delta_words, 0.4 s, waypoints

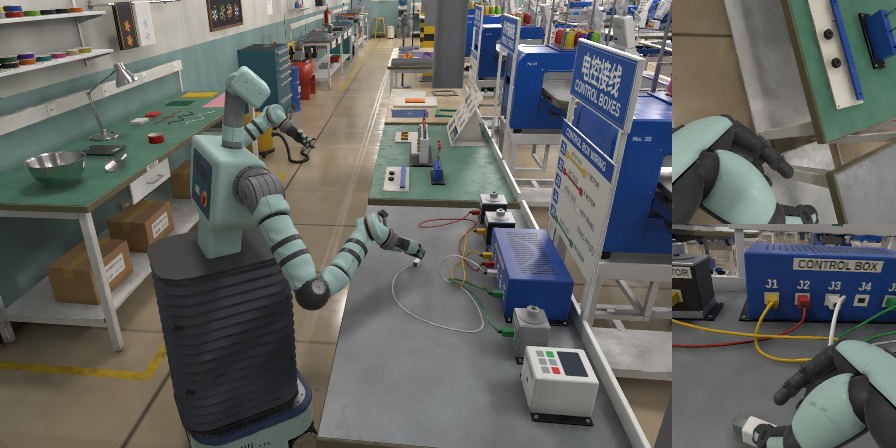R 228 770 1412, 34 75 57, 86 0 -51, 11, tips 13 23 104, 13 56 105, 6 37 62. L -121 590 2065, 66 25 -71, -29 -78 -55, 16, tips 13 -19 104, 13 -60 105, 5 -37 62. Base. Camera 815, -1 42 91, 100 3 0

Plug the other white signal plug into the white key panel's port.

R right 6 down 27 away 9 cw 1 open 2t500498501i500500500m500500500 L right 0t500500500i500500500m500499499 B500500500
